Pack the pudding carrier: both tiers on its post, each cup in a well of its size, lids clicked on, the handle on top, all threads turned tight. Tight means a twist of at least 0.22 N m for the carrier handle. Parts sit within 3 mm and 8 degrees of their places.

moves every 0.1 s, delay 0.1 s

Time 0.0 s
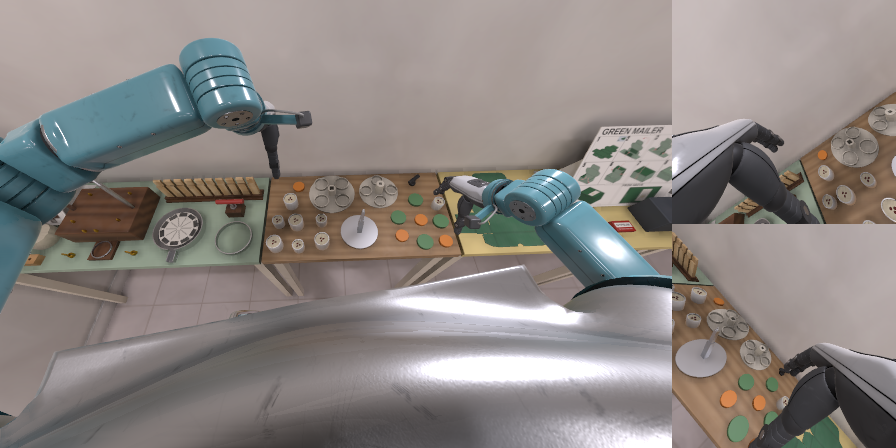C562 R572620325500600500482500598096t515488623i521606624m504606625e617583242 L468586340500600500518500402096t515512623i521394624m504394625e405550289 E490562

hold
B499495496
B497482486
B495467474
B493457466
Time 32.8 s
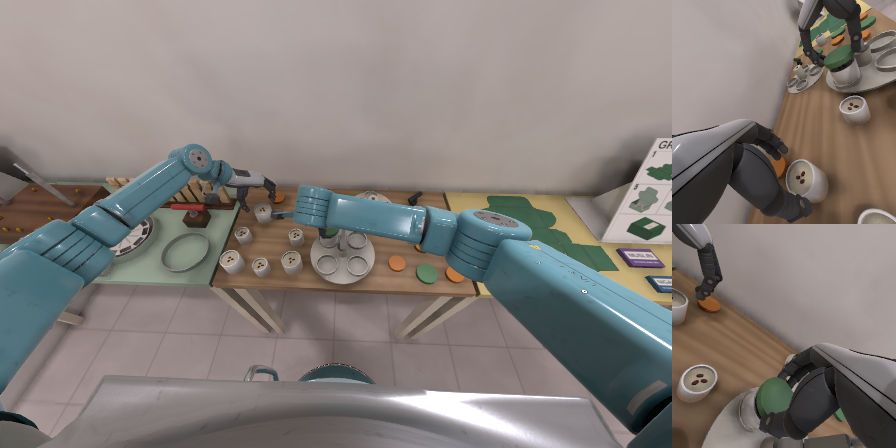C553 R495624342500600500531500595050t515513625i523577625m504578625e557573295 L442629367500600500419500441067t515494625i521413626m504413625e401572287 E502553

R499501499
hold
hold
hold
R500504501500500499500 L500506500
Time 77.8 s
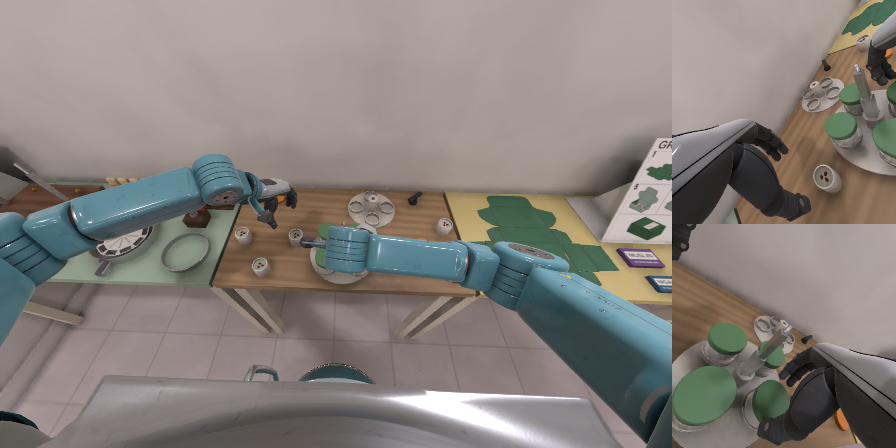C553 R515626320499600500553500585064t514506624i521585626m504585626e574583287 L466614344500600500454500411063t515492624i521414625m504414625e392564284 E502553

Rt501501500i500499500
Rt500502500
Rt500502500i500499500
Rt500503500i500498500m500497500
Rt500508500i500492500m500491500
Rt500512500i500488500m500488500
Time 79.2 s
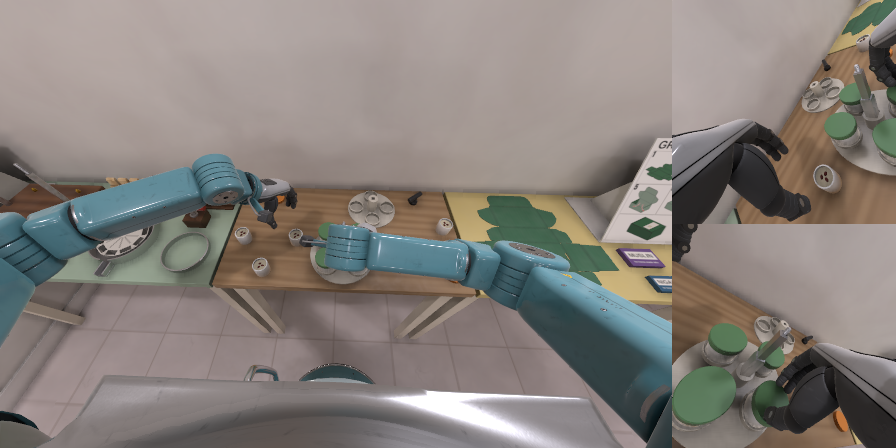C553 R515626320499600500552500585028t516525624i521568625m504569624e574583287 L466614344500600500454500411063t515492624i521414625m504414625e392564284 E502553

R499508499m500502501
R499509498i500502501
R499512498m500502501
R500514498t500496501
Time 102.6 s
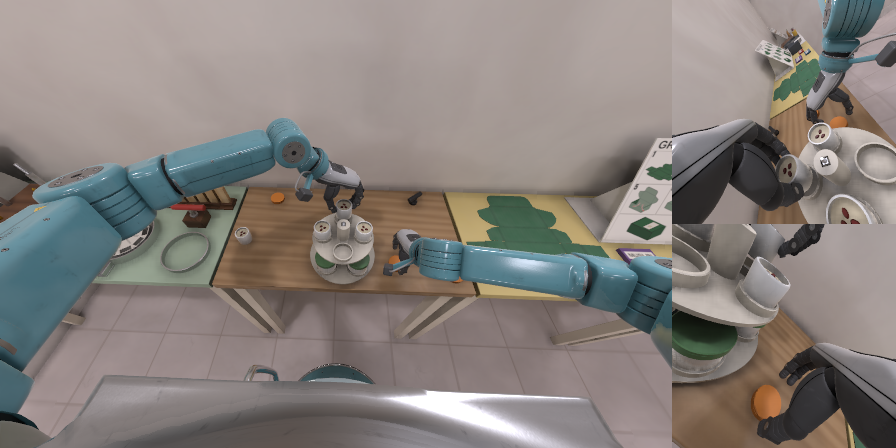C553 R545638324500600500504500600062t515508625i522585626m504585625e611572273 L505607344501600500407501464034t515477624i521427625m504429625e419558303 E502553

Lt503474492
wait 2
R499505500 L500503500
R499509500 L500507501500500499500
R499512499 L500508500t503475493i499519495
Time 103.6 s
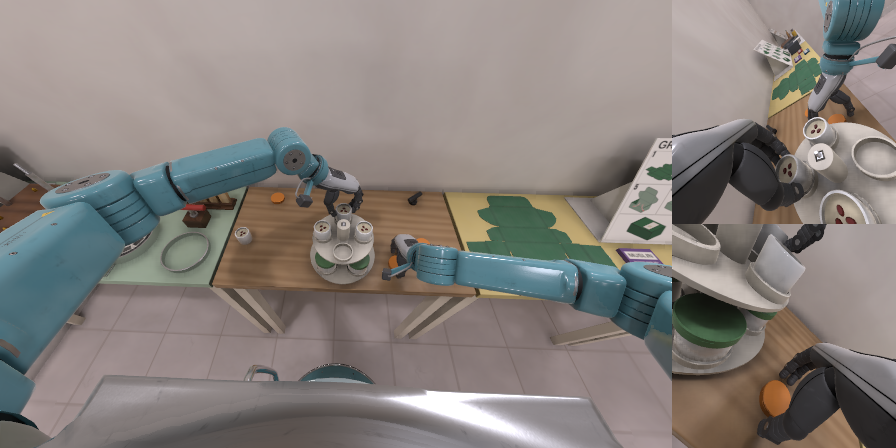C553 R544643324500600500503500600062t515508625i522585626m504585625e610574273 L505611344502600500407501464034t515477624i521428625m504429625e419561302 E502553

R500501500 L500504500
L500502500
hold
hold
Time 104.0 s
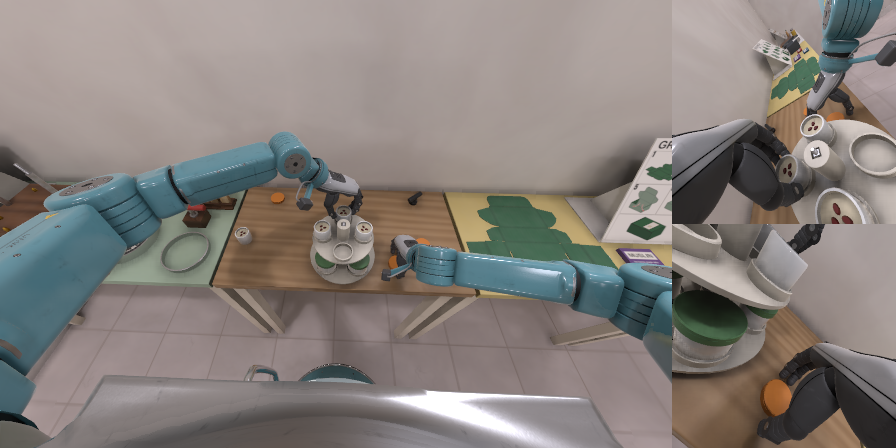C553 R545644324500600500503500600062t515508625i522585626m504585625e610575273 L505613344502600500406501465034t515477624i521428625m504429625e420562302 E502553

Rt500505500i499495500m500495500 Lt501487497i499510498m500503499
Lt499500500i500501500m500501500
Rt500505500m500495500 Lt500501500i500499500m500499500
Rt500504500i500495500m500495500 Lt500501500i500498500m500498500
Rt500504500i500495500m500495500 Lt500501500i500498500m500497500
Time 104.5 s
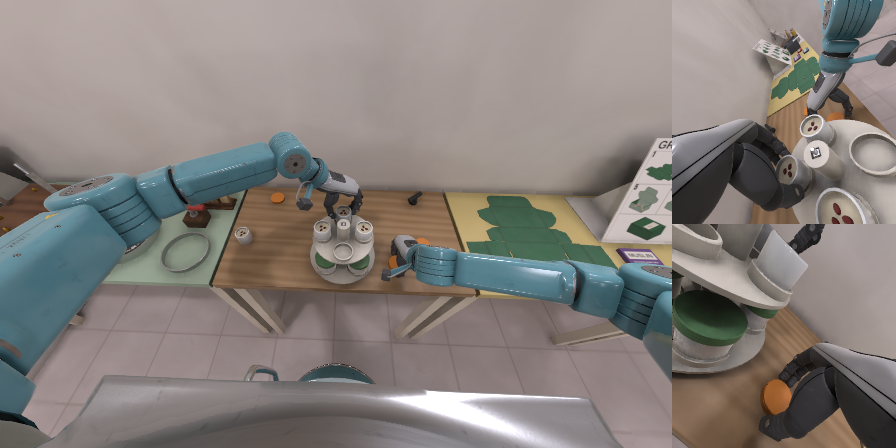C553 R544644324500600500503500600053t515513625i521581626m504580625e610575273 L505613344502600500407501465037t515480624i521426626m504428625e420562302 E502553

Rt500504500i500495500m500495500 Lt500502500i500497500m500497500
Rt500504500i500494500m500495500 Lt501510500i500492500m500492500
Rt500504500i500494500m500495500 Lm500492500
Rt500499500i500499500m500498500 Lt500507500i500495500
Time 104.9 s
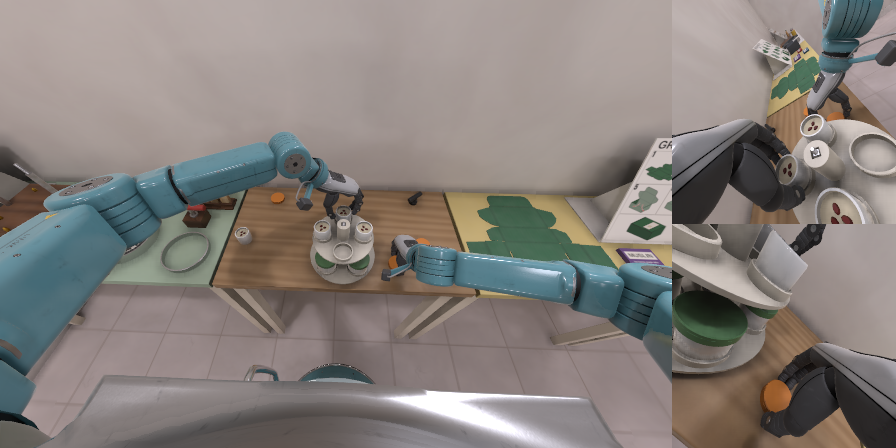C553 R544644324500600500503500600044t515516625i521576626m504575625e610575273 L505613344502600500407501465044t515482624i521422626m503424625e420562302 E502553

Rt501516497i500490498m500496499 Lt500502500
Rt502533491i500480495m500491497
Rt504545484i499472491m501486495
R500495500t504542484 L500496500
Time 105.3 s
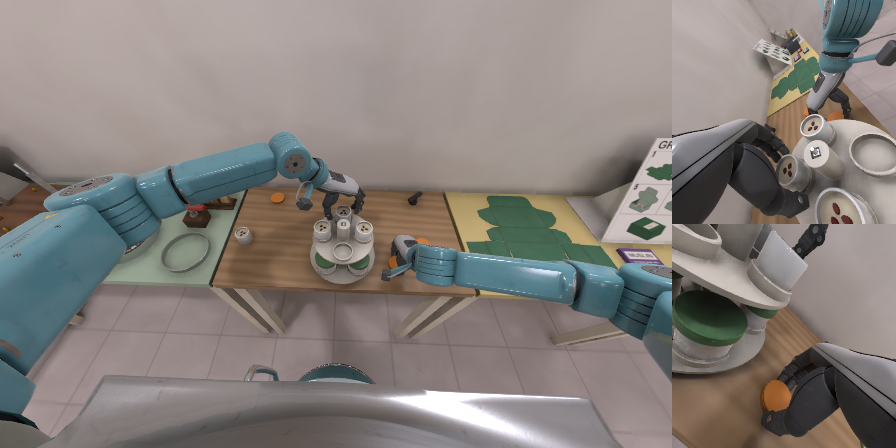C553 R545644324500600500503500600041t515518624i521574626m504573625e610575273 L505613344502600500407501465056t515489624i522417626m503418625e420562302 E502553

R500487500t505543484i499470490m501484495 L500488500
R500474501 L496480502
R500462500t505543483e507482506 L489476506500501500500
R499454500e508478508 L477484512500502501500
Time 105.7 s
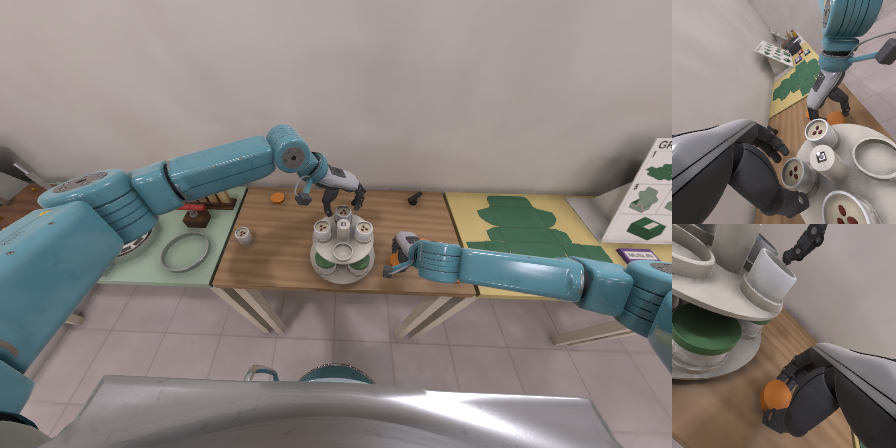C553 R545638324500600500503500600039t515519624i523573626m504573625e611572273 L505608345502600500407502464056t515489624i522417626m503418625e419560302 E502553

R499451500e506478508 L464499517500502501500
R494451502e501480511 L455512516500502500500
R486452504499499500500 L452516512500502500500
R474460507 L451516507500502500500
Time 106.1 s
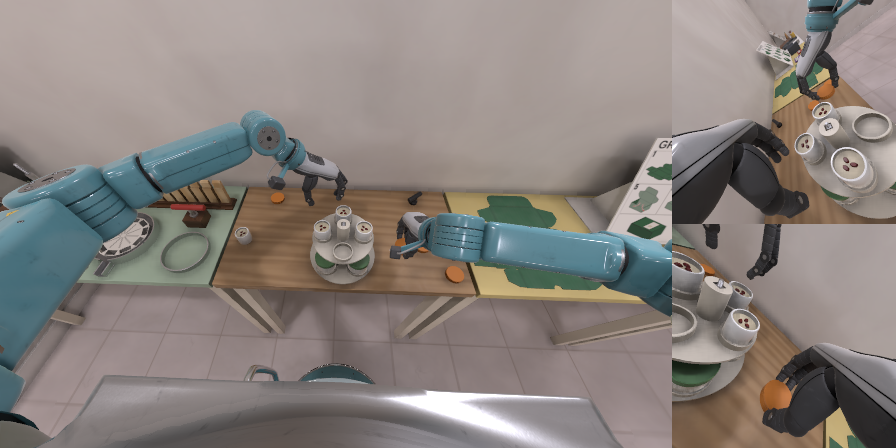C553 R544618324500600500503500600039t515519624i523573626m504573625e613563277 L491606351501600500406501467056t515489624i522417626m503418625e412558300 E502553

R463472510 L451516502500502500500e473502484
R457483512 L451516497500502501500
R456490511 L451516494500502501500
R465496508 L451516493500502500500
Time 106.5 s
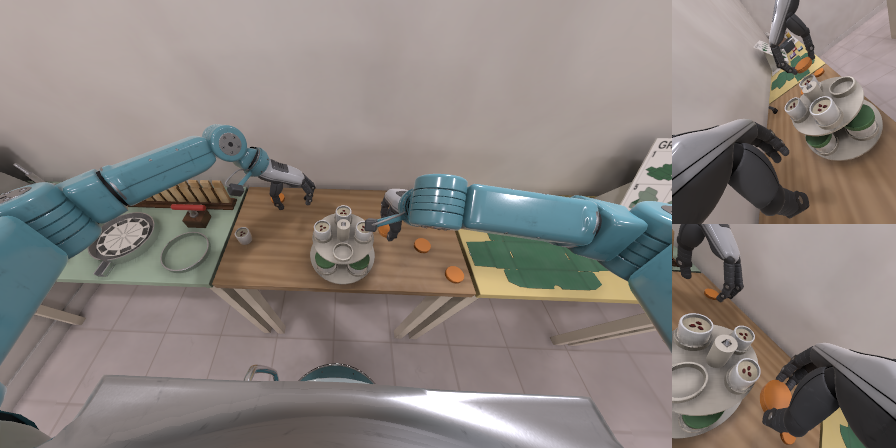C553 R530605328499600499502501600039t515519624i523573626m504573625e601561288 L470613352501600500405501470056t515489624i522417626m503418625e400560293 E502553

R481501505 L451516492500503500500
R492503503 L452515492
R496504502e497499502 L452515492500502501500
R496503501t506543483i497470489m501483494 L454517493499502501500
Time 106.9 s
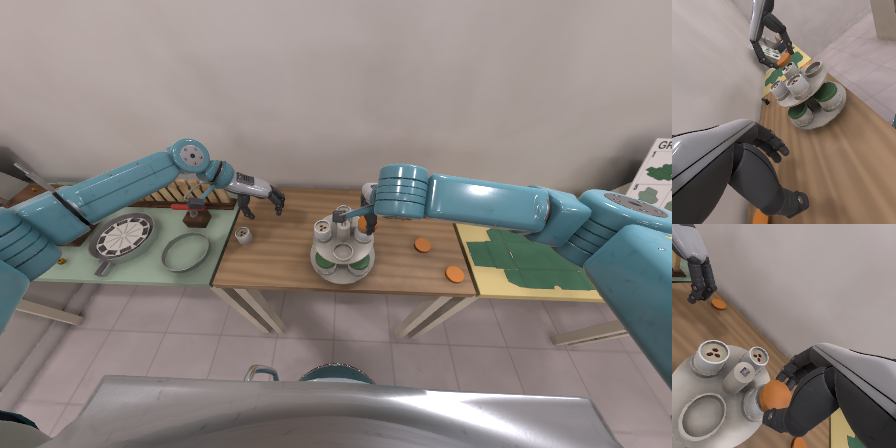C553 R520604331500600499502501600039t515519624i523573626m504573625e592562293 L449620349501600501404501474056t515489624i522417626m503418625e390562284 E502553

R497502501 L458519493499502501500
L470517495
L485513497500501500500
L495510499
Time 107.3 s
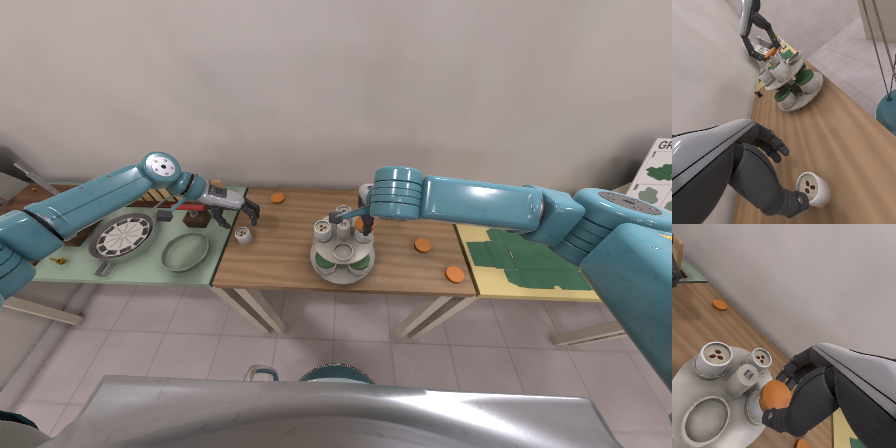C553 R518605331500600499502501600039t516519624i523573626m505573625e591562294 L432627346500600500403500476056t515489624i522417626m503418625e386563278 E502553

R500500500 L499507500e501499502
L499505501
L499503501
Rt507543482
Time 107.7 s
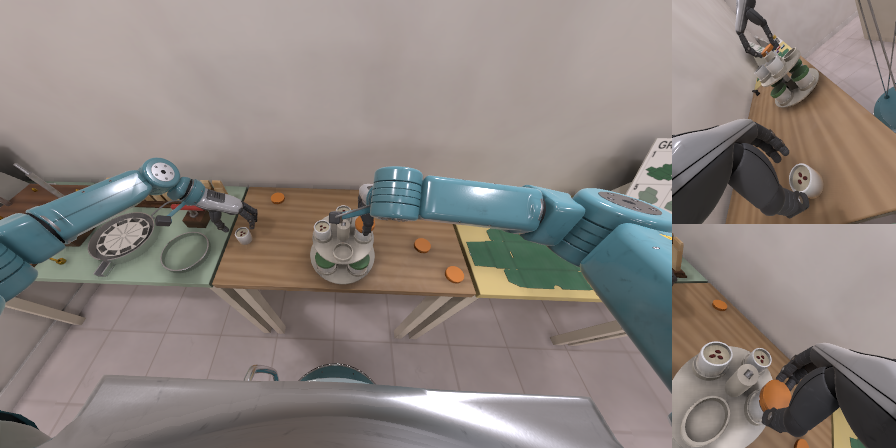C553 R518605331500600500502500600039t516519624i523573626m505573625e591562294 L430630346500600500403500477056t515489624i522417626m503418625e386563278 E502553

hold
hold
R501503500502500503500 L501506499
R501506500503500506500 L501512499500501501500
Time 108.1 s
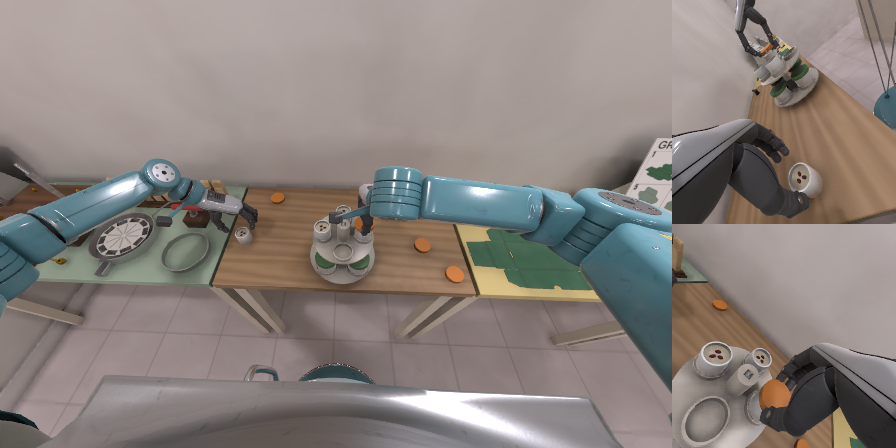C553 R518605331499600500502500600039t519519624i523573626m505572625e591562293 L430631346500600500403500477056t515489624i522417626m503418625e386564278 E502553

R501507499502499504500t502543483m500485494 L501516499
R501506500 L500516500
R500506500 L499513500
R500506500 L500508500
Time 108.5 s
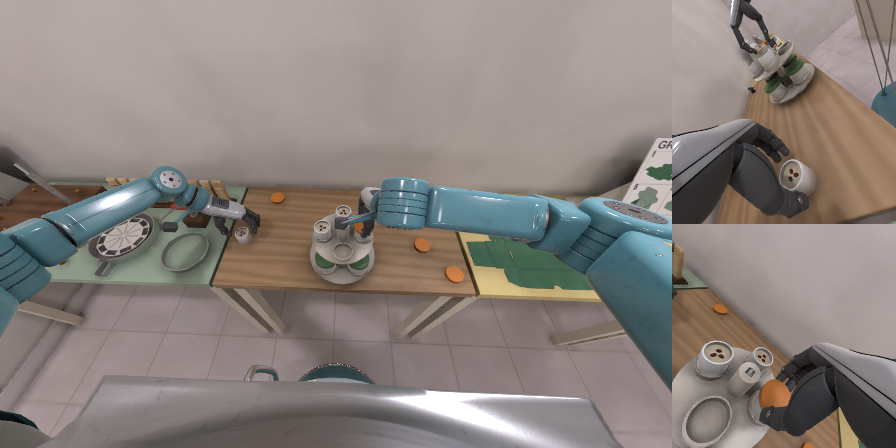C553 R518608331494600503501498600038t519519624i523573626m504572625e593564291 L430638345499600500403499477056t515489624i522417626m503418625e388567279 E502553

R500505499
R500503500 L500501500
R500502500
Rt501543483
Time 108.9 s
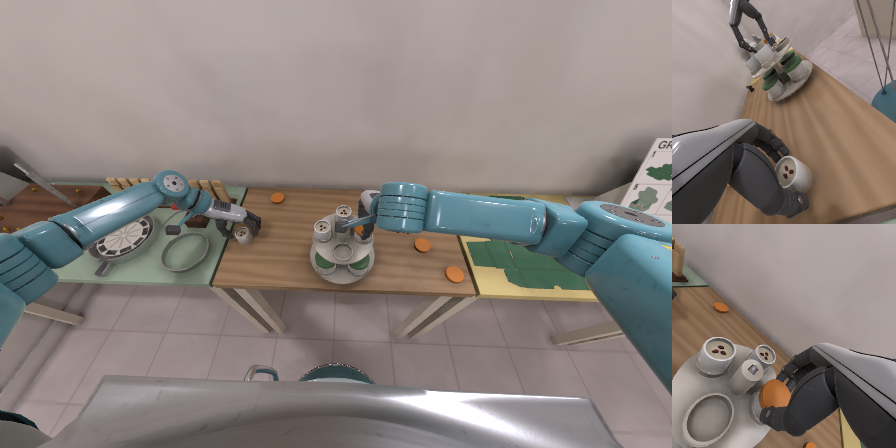C553 R518610331494600503501498600038t519519624i523573625m504572625e593565291 L430639345499600500403499477056t515489624i522417626m503418625e389567279 E502553

hold
hold
R500500500t500523494i498484496m501492497
R500499500t501500500i500499500m500499500
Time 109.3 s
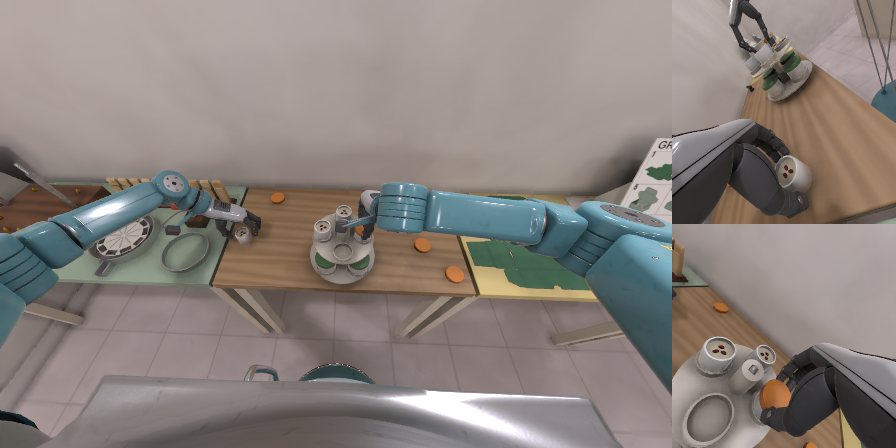C553 R519610331494600503501498600039t518519624i523573625m504572625e594565291 L430639345499600500403499477056t515489624i522417626m503418625e389567279 E502553

Rt501499500i500501500m500501500
R499498500t501499500i500502500m500501500
R499494500500500499500t501500500i500502500m500502500
R499490500499499497500t500499500i500502500m500503500
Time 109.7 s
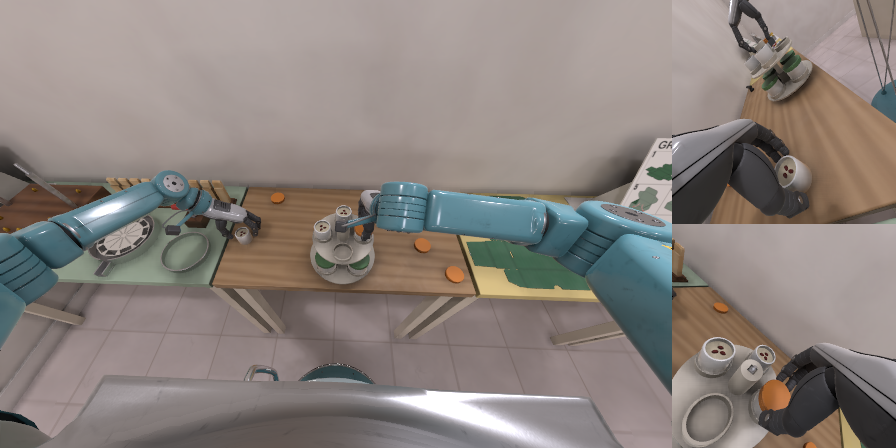C553 R518609331494600502501498600044t519516624i523575626m504573625e593565291 L430639345499600500403499477056t515489624i522417626m503418625e389567279 E502553

R499491500498499496500t499493500i500508500m500508500
R498495501498499496500t497495500i499507500
R499498501t497497500i498503500m500504500
R499499500500500499500t497501500
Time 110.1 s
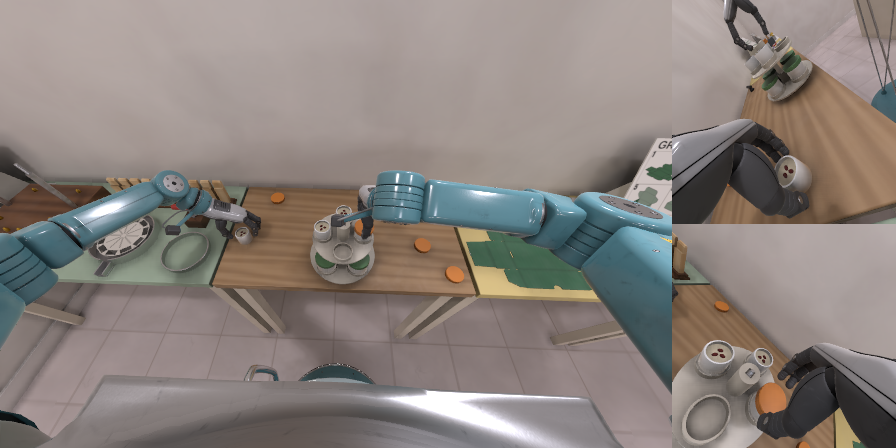C553 R518606331499600500500500600055t518511625i523582626m504580625e591563293 L430639345499600500403499477056t515489624i522417626m503418625e389567279 E502553

hold
hold
Rt500503500i500497500m500497500 Lt500497500i500502500m501502501
Rt500509500i500492500m500492500 Lt500491500i500508500m501508501
Rt500512500i500488500m500488500 Lt500488500i500512500m500512500
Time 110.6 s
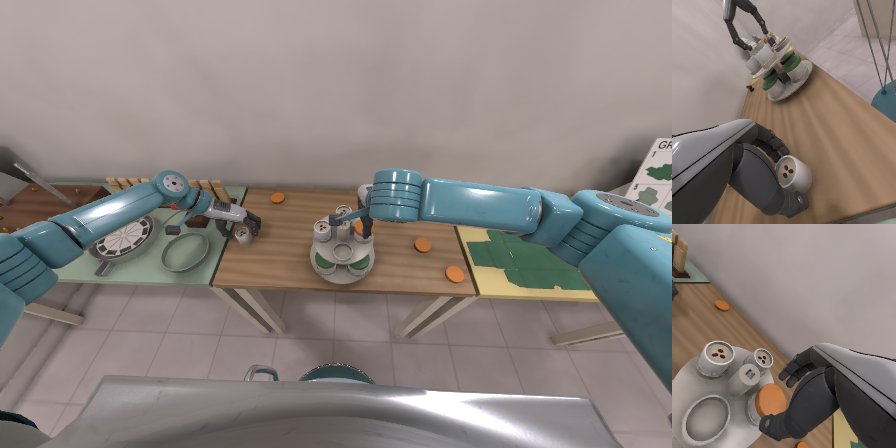C553 R518606331500600500500500600053t515512625i521581626m504580625e590562294 L430639345499600500403499477055t515488624i522418626m504418625e389567279 E502553

Rt500511500i500487500m500488500 Lt500489500i500512500m500511500
Rt500509500i500494500m500495500 Lt501491499i499507499m500504499
Rt500503500i500495500m500496500 Lt502477494i499514496m500506498
Rt500503500 Lt504462486i499524492m500511496
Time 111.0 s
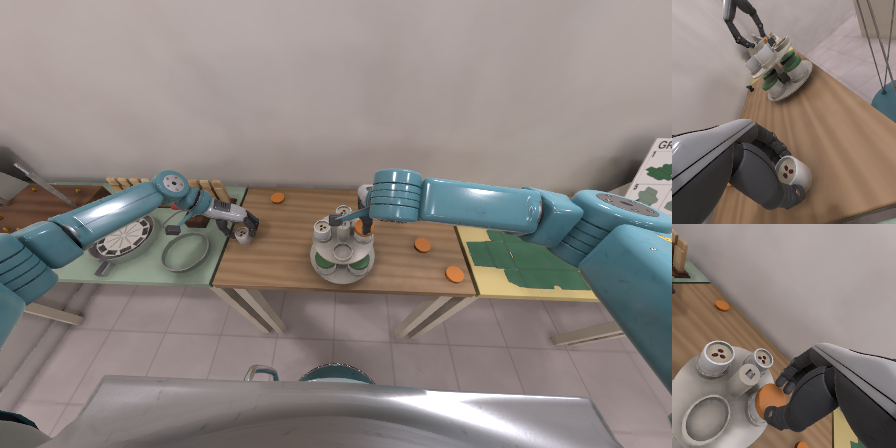C553 R518606331500600500500500600028t515525625i521567626m504568625e590562294 L430639345499600500403499477036t515480625i522428626m504428626e389567279 E502553

Rt500505498i500494498m500497499 Lt504462485i499525491m501512495
Rt500502500i500499500m500499500 Lt503463485i499527491m501515495
R501503500500499500500i500501500 Lt503465487i498526492m501514496
R501506500 Lt503468488i498523493m500513496
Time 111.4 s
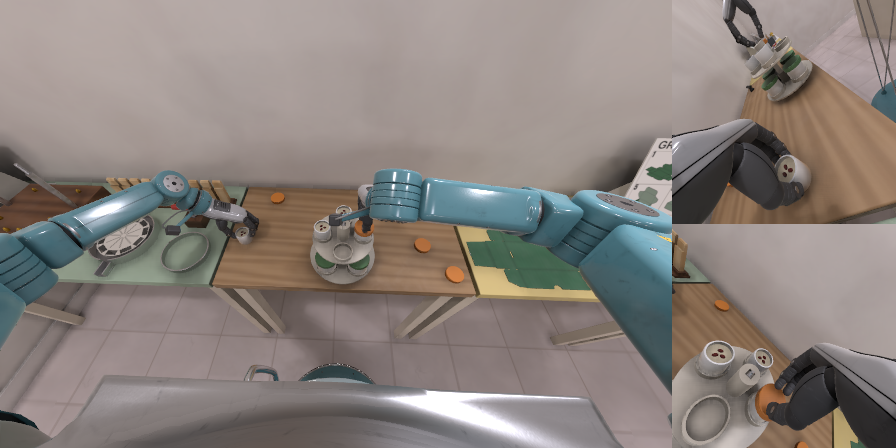C553 R518606331500600500500500600020t516529624i521563625m504565625e591562293 L430639345499600500403499477033t516476624i522428625m504429625e389567279 E502553

R500508499 Lt502471490i498520494m500511496
R500509499 Lt502475492i500518495m501509497
R500512498499499500500 Lt501479494i500516496m501508498
R500513498 Lt501480495i500514497m501507498
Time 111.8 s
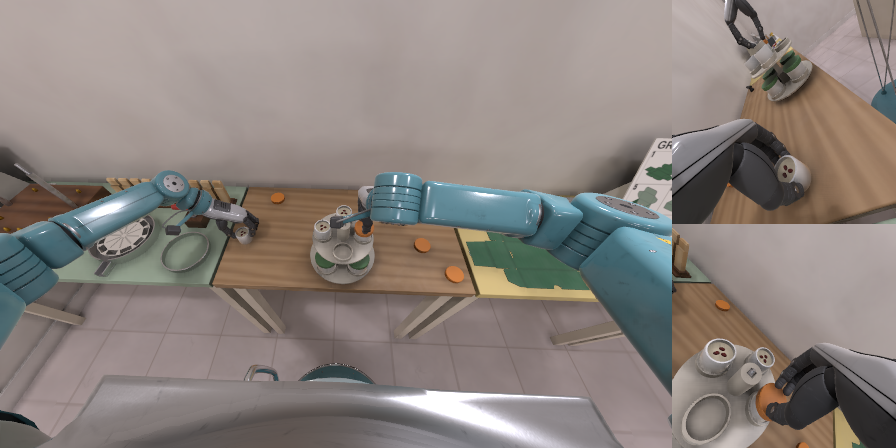C553 R518607331500600501499499600022t515528625i521565625m504566625e591563293 L430639345499600500403499477034t515477624i521428625m503429625e389568279 E502553

R500513498 Lt501481495
Lt501482495i499513497
Rm501500500 Lt501480495i499514497
Lt501477494i499516496m501508498
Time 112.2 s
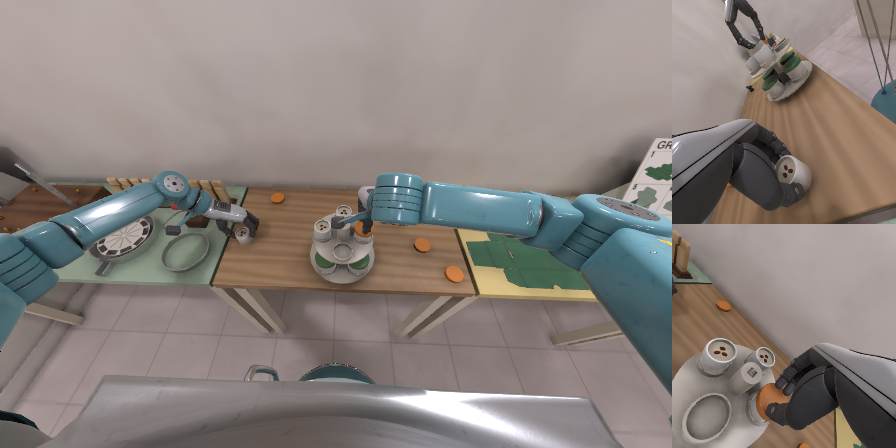C553 R518607331499600501499499600022t515528624i521565625m504566625e591563293 L430639346499600500403499477034t515478624i522428625m504429625e389568279 E502553

R500513498499500499500 Lt502474492i499518495m501509497
Ri501501501 Lt502473492
L500500502
Ri501502501 L500500503
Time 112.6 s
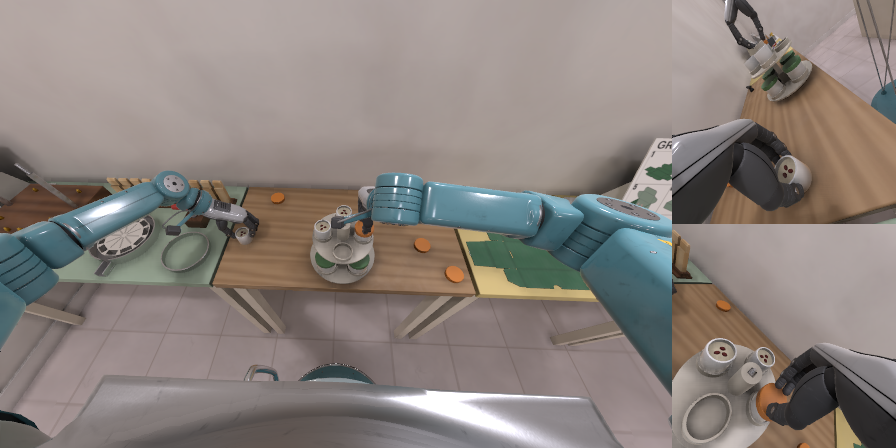C553 R518607331499600501499499600022t515528624i521565625m505565625e591563293 L430639345499600500403499477034t515478624i522428625m504429625e389568279 E502553

Rm499500500
hold
hold
R500505499t501494500i501508500m500506500e499498502 L500491501
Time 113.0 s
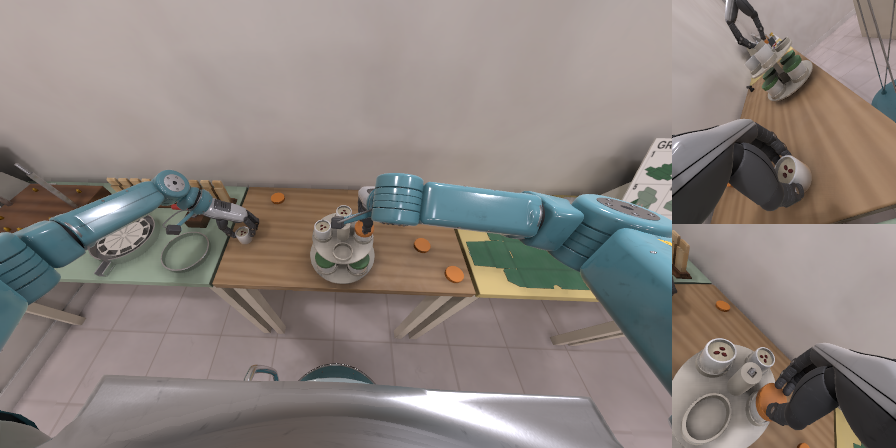C553 R518607331499600501499499600022t515528624i521565625m504565625e591563293 L430639346499600500403499477034t515478624i522428625m504429625e389568280 E502553

R500498501t501487500i501516500m500511500e500494503 L502481499500501500500
R503491502499498499500t500478499i501523499m500516500 L512473494500502500500
R510487502500496500500t500479499i500519499m500515500 L523470487500503500500t503474492
R525500503501493500500t499489500i499507500 L534474480500504499500
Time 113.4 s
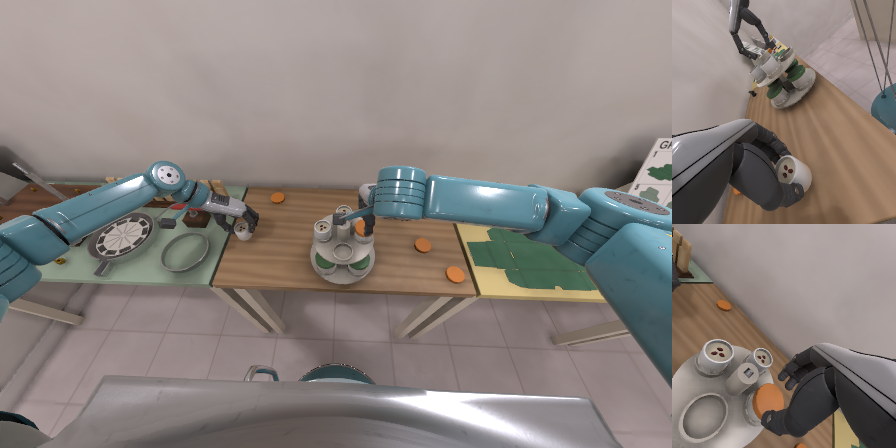C553 R520604331500600500496500600058t516510624i522586625m504581625e594560293 L436628343499600500402499480034t515478624i522428625m504429625e386563278 E502553

R539516506500491500500t499498500 L541480477500505499500
R546524508500489500500i499497501 L544483476499505500500e500494503
R548526508500489500500t500502500i500498500 L544483476499504500500e502494506
R548526508500489500500 L543483475500504499500
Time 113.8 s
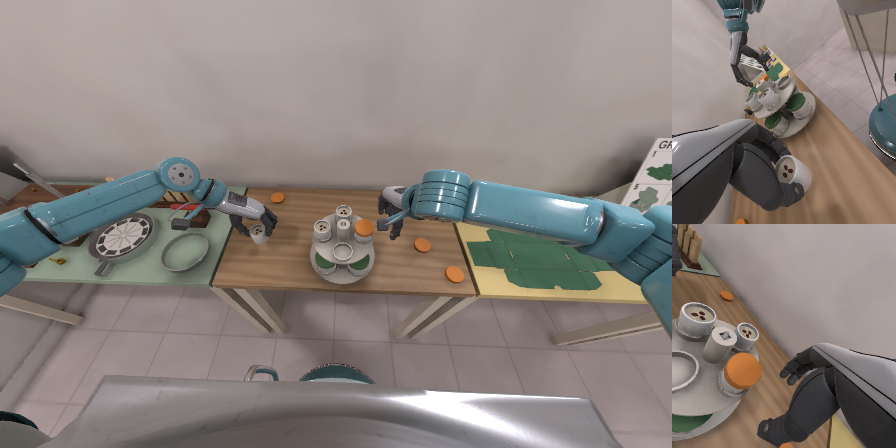C553 R536611334500600500483500599063t515508624i521586626m504585625e606560284 L451621334499600500401499486034t515477624i522428625m504429625e384561278 E502553

R548526508500488500500 L543483475500504499500
R549526508500488500500e525491473 L544483476499504500500
R547528507500489500500e520491477 L545482478499505500500
R539532507500489501500 L546482480499505499500
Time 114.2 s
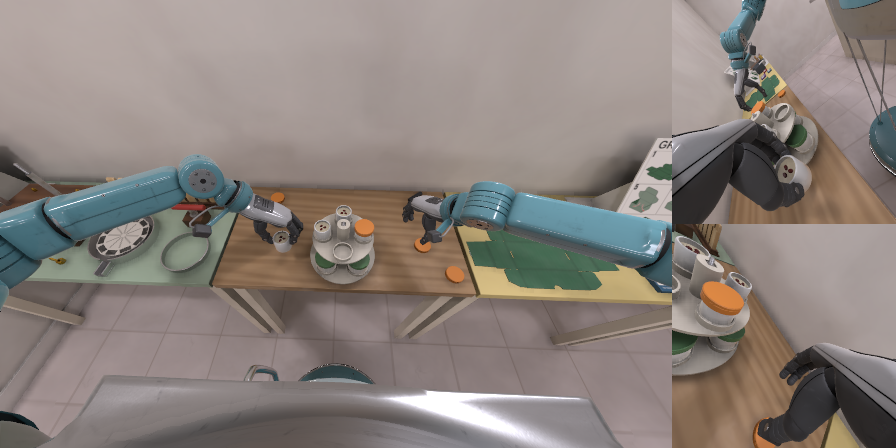C553 R559624338501600500464500593062t515508624i521585625m504585625e621557269 L472613322500600500400499493034t515477624i522428625m504429625e389561284 E502553

R528535505500490501500 L546483483499504499500
R515528503501493500500 L547484489500504499500
R506518501501496500500 L548484495500505499500
R501510500500498500500 L547486500500504500500e539496526
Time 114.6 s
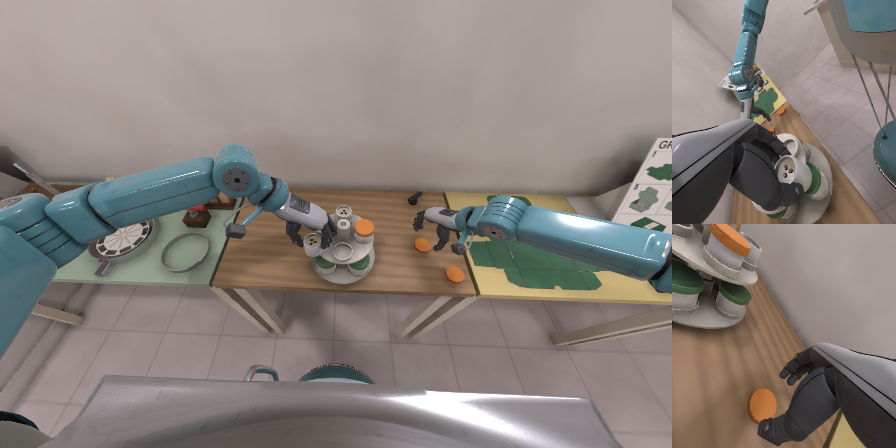C553 R567636339500600500454500589062t515508624i521585625m504585625e622559267 L493606317500600499400500499034t515477624i522428625m504429625e402561293 E502553

R500507500 L542490504500503500500
R500504500500499500500 L526498503500503500500
R499502500 L511506501
L503508501
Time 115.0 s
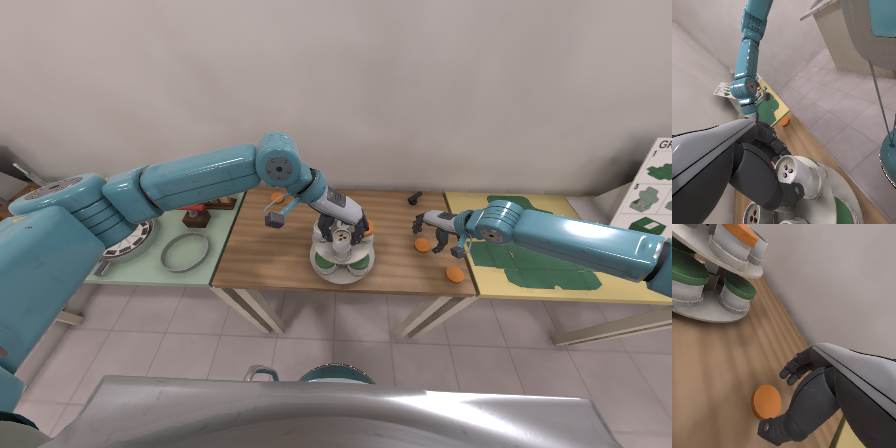C553 R567638339500600500453500588062t515508624i521585625m504585625e621559268 L504604318500600499400500503034t515477624i522428625m504429625e412560299 E502553

L502506500
L501504500
hold
L500501500
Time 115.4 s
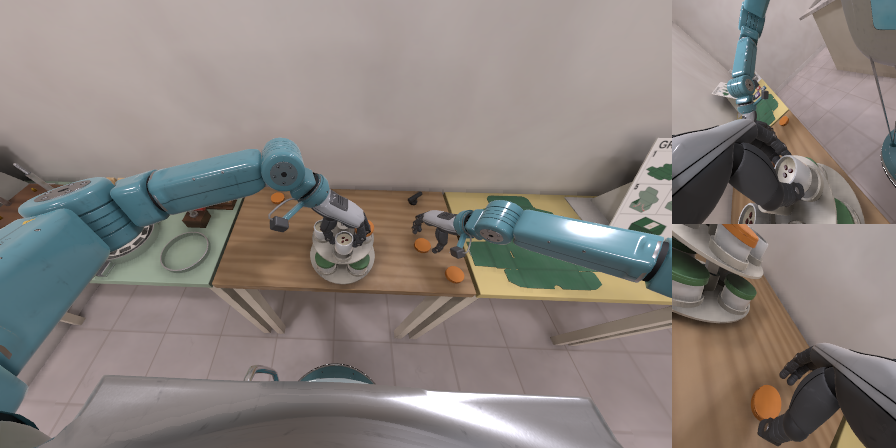C553 R567638339500600500453500588062t515508624i521585625m504585625e622560268 L505606318500600499400500503034t515477624i522428625m504429625e414562299 E502553

hold
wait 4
L500500499
hold
hold
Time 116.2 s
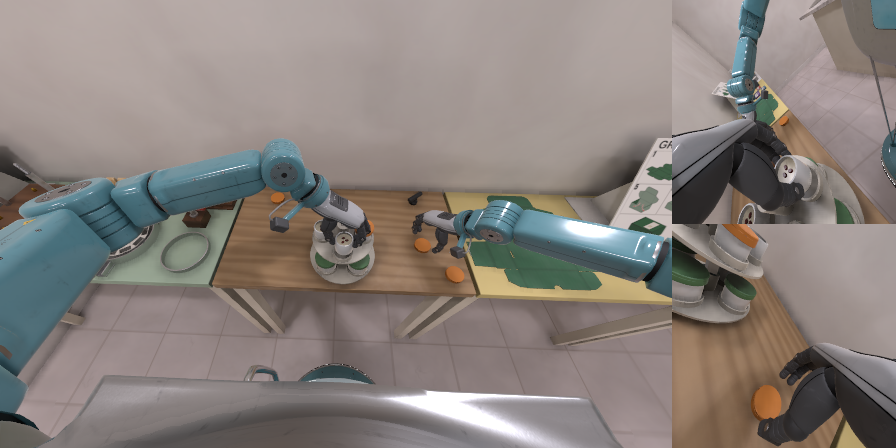C553 R567638339500600500453500588062t515508624i521585625m504585625e622560268 L505607318500600499400500503034t515477624i522428625m504429625e414562299 E502553

hold
R500505500 L498503500
R500510499 L497506499
R500512499 L498508499
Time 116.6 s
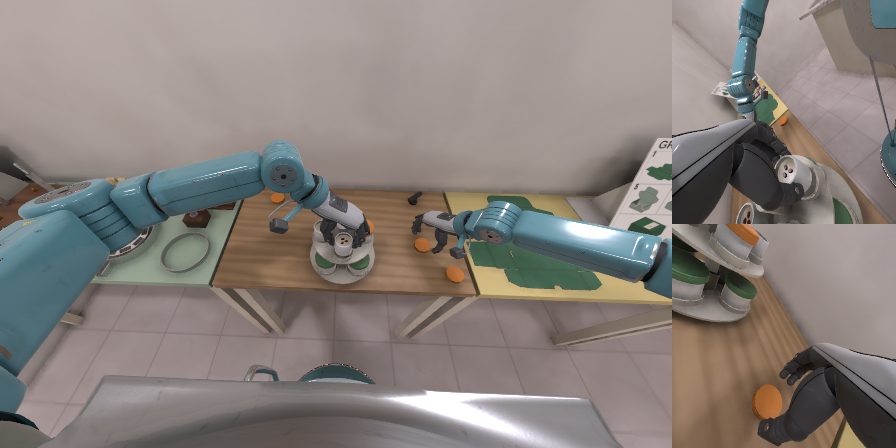C553 R567640339500600500453500588062t515508624i521585625m504585625e621561268 L505608318500600499400500503034t515477624i522428625m504429625e413563299 E502553

R500512499 L500507500501501500500
R500509500 L500507500
R500506501 L500508500500500500500
R500503500 L500507500
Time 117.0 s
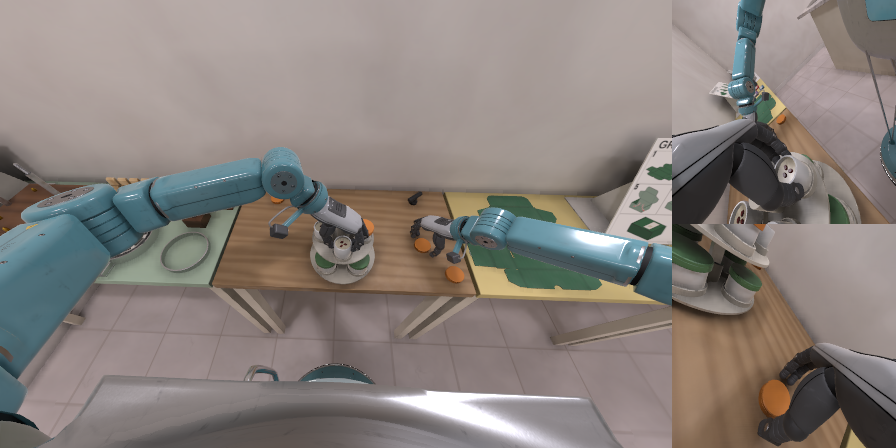C553 R567643339500600500453500588062t515508624i521585625m504585625e620563268 L505611318500600500400500504034t515477624i522428625m504429625e413564298 E502553

L500505500
hold
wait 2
Rt500506500i500495500m500495500 L500500500t501487497i499509498m500505498
Lt499500500i500501500m500501500
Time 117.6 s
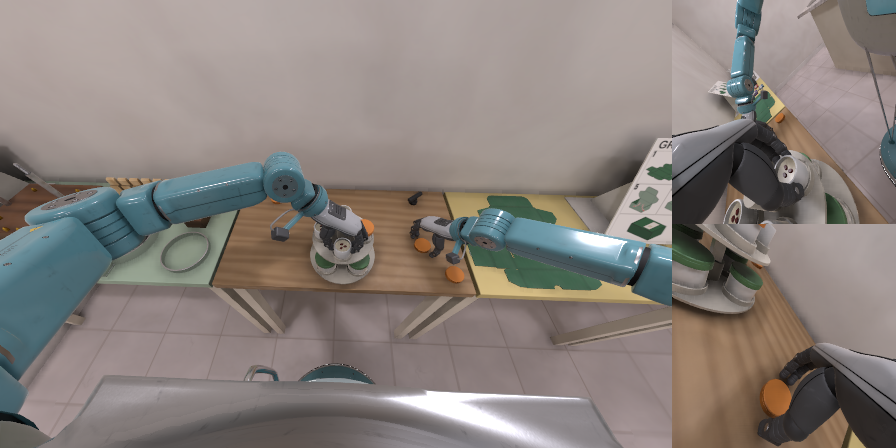C553 R567644339500600500453500588062t515508624i521585625m504585625e620563268 L505612318500600500400500504034t515477624i522428625m504429625e413565298 E502553

Ri500495500m500495500 Lt500501500i500499500m500499500
Rt500504500i500495500m500495500 Lt500501500i500498500m500498500
Rt500504500i500495500m500495500 Lt500501500i500498500m500497500
Rt500504500i500495500m500495500 Lt500502500i500497500m500497500
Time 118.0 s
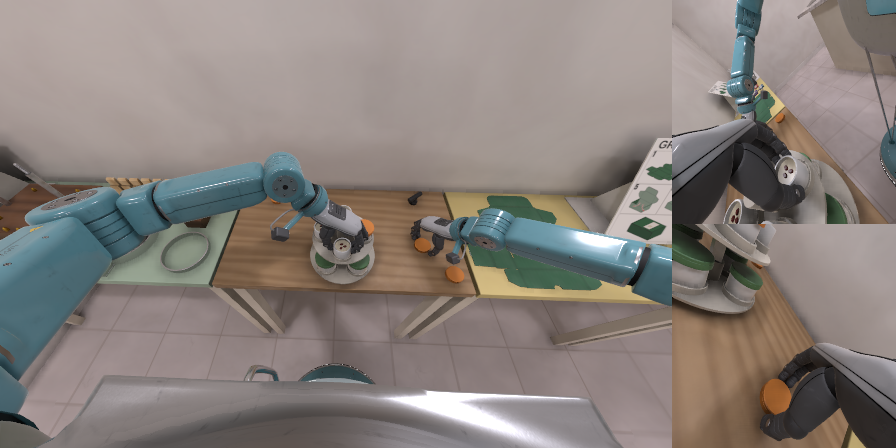C553 R567644339500600500453500588050t515514624i521579625m504579625e620563268 L505612318500600500400500504038t515480624i522426626m504428625e413565298 E502553

Rt500504500i500495500m500495500 Lt500509500i500492500m500492500
Rt500499500i500501500m500495500 Lt500512500i499489500m500489500
Ri500501500m500495500 Lt500509500i499492500
Rt501508499i500495499m500498499
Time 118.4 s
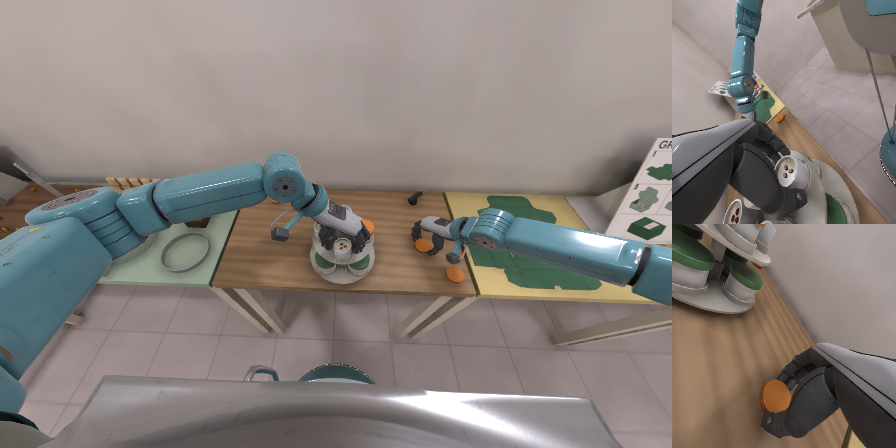C553 R567644339500600500453500588044t515516624i521576625m504574625e620563268 L505612318500600500400500504053t515487624i522419626m504420625e413565298 E502553

Rt502527495i499483497m500494498
Rt504541487i499474493m501489496
Rt504543484i499472491m501486495 L500495500
R500501500t504543484i499471491m501484495 L500487500500499500500
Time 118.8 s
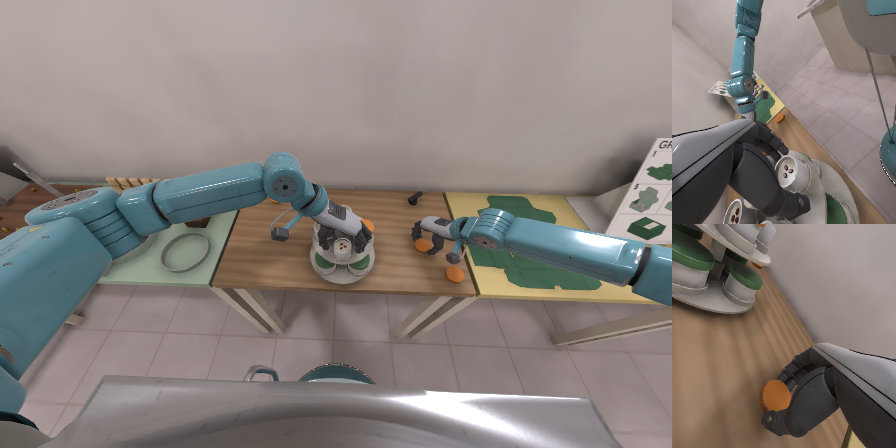C553 R567644339500600500453500588040t515519624i521574625m504573625e620563268 L505612318500600500400500504061t515491624i521415626m504415625e413565298 E502553

L500480500500495500500
L499477501499489499500
R500496500 L496477505499485499500
R499488500499498499500 L491478511499482499500
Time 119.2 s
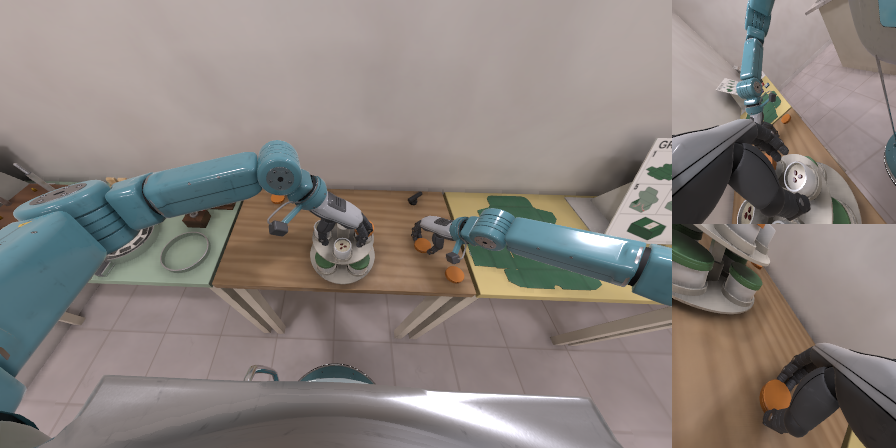C553 R567643339500600500453499588039t514519624i522574625m504573625e620563268 L504605318501600499400501496061t515491624i521415626m504415625e412562299 E502553

R494477502500495499500 L487485516500481498500
R484469505500492500500 L484494520500481498500
R473467508500490500500e494484516 L482503522499481498500e486498493
R464471512500488500500 L482508523499481498500
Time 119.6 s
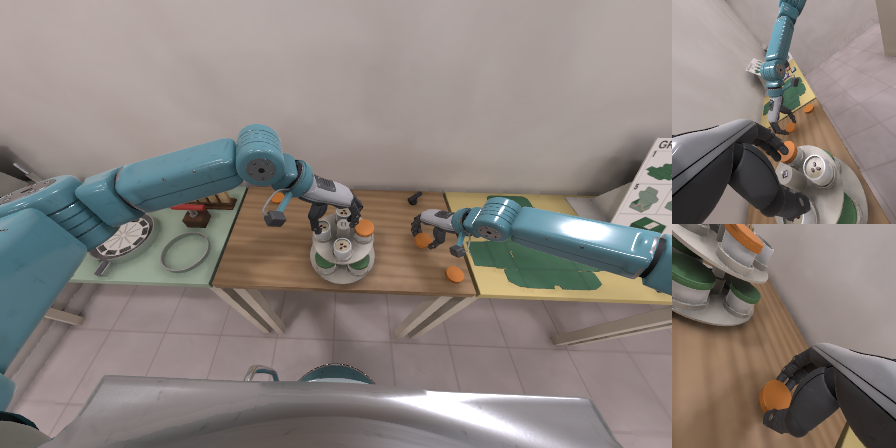C553 R564635340500600500447500585039t514519624i522573625m504573625e621559270 L500599324503600499405503469061t515491624i521415626m504415625e407559297 E502553

R459474513500488500500 L482510522500481499500
R457475513500488500500t506543483 L482510521500480499500
R457474514500488500500 L482510522500480498500
R457475513500488501500 L482510522499481498500
